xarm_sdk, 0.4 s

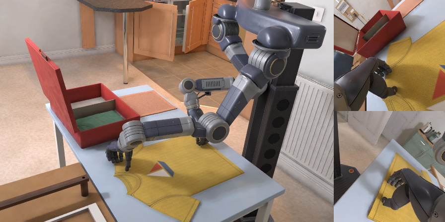R 238 74 18, 0 0 -100, -36 93 0, 44, tips 15 17 124, 21 77 125, 4 77 125, -12 78 122, -27 80 109. L 585 209 16, 0 0 -100, -36 93 0, 45, tips 15 -17 125, 21 -76 126, 4 -77 126, -12 -77 122, -27 -80 109. Base. Camera 654 1175 776, -20 -86 -48, -98 19 6
right.set_servo_cartesian([238.2, 73.8, 18.3, -179.9, 0.1, -158.8])
right.set_gripper_position(392)
right.move_thumb(15.2, 17.5, 123.9)
right.move_index(21.0, 76.6, 125.3)
right.move_middle(4.1, 76.9, 124.9)
right.move_ring(-12.4, 77.8, 121.8)
right.move_little(-27.2, 79.9, 109.2)
left.set_servo_cartesian([584.8, 208.6, 16.0, -179.8, -0.2, -159.0])
left.set_gripper_position(397)
left.move_thumb(15.2, -16.5, 124.5)
left.move_index(21.1, -76.3, 125.9)
left.move_middle(3.8, -76.5, 125.6)
left.move_ring(-12.4, -77.3, 121.7)
left.move_little(-27.2, -79.9, 109.2)
base.move(0.0, 0.0, 0.0)

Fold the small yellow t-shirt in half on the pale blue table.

right.set_servo_cartesian([238.9, 74.1, 15.1, -179.9, 0.1, -158.8])
right.set_gripper_position(395)
right.move_thumb(14.6, 17.0, 123.6)
right.move_index(20.9, 77.0, 126.1)
right.move_middle(4.1, 76.8, 125.0)
right.move_ring(-12.5, 77.9, 121.7)
right.move_little(-27.1, 79.8, 109.2)
left.set_servo_cartesian([584.6, 208.9, 11.8, -180.1, -0.3, -158.9])
left.set_gripper_position(398)
left.move_thumb(14.3, -17.0, 124.0)
left.move_index(21.0, -77.0, 126.1)
left.move_middle(3.7, -77.5, 126.0)
left.move_ring(-12.5, -77.1, 121.6)
left.move_little(-27.1, -79.8, 109.2)
